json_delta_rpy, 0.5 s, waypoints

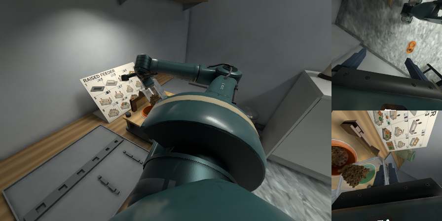R 350 -638 259, 36 -64 -68, 65 -35 68, 12. L 242 410 275, 1 0 -100, -98 -18 -1, 110. Base. Head -73 37. Camera 55 -83 538, 24 -76 -60, -95 -30 0

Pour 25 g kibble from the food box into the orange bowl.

{"right": {"position": {"x": -0.7, "y": -4.4, "z": 0.0}, "rotation": {"roll": 1.0, "pitch": -0.2, "yaw": 0.0}, "grip": 0.00}, "left": {"position": {"x": 0.3, "y": 0.0, "z": -0.6}, "rotation": {"roll": 0.0, "pitch": 0.1, "yaw": 0.0}}, "base": {"forward": 0.0, "left": -0.1, "turn_left": 0.0}}
